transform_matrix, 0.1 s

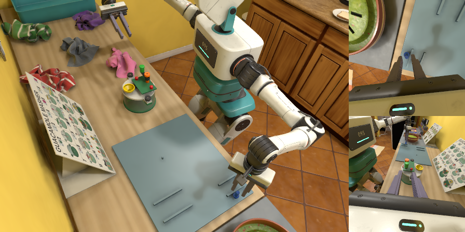R 463 -215 241, -14 89 -43, 99 16 0, 30. L 293 604 72, 0 0 -100, 56 -83 0, 28. Base. Camera 696 851 893, -29 -59 -75, -92 39 6
right matrix: -0.068 0.988 -0.142 0.463 0.420 0.158 0.894 -0.215 0.905 0.002 -0.425 0.241; gripper: 0.030
left matrix: 0.828 0.561 0.000 0.293 0.561 -0.828 -0.005 0.604 -0.003 0.004 -1.000 0.072; gripper: 0.028
base: 0.000 0.000 0.000

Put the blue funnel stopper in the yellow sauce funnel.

right matrix: -0.068 0.987 -0.144 0.462 0.421 0.159 0.893 -0.215 0.905 0.000 -0.426 0.241
left matrix: 0.827 0.563 0.000 0.293 0.563 -0.827 -0.001 0.604 -0.001 0.001 -1.000 0.069
